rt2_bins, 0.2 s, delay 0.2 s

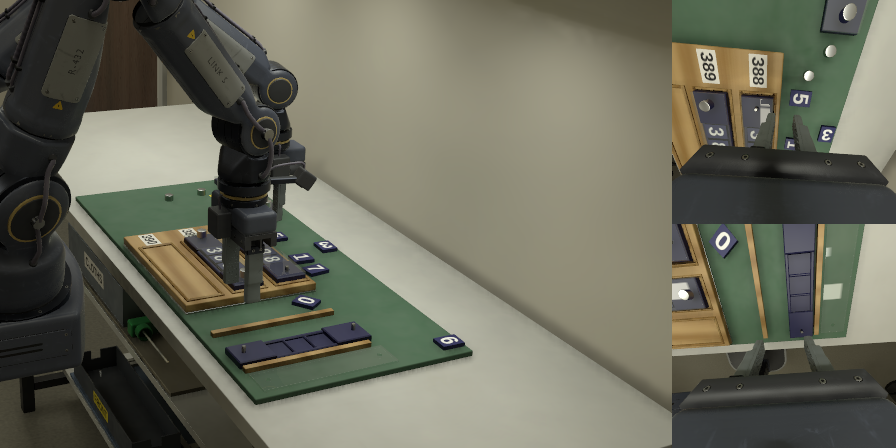R 350 -248 106, 0 0 -100, 2 -100 0, 57. L 540 68 68, -1 0 -100, 100 0 -1, 25. Base. Camera -213 -1474 726, 46 81 -36, 88 -48 6

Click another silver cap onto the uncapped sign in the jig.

0 128 128 128 128 128 128 123 135 142 123 128 128 128 197 128 128 128
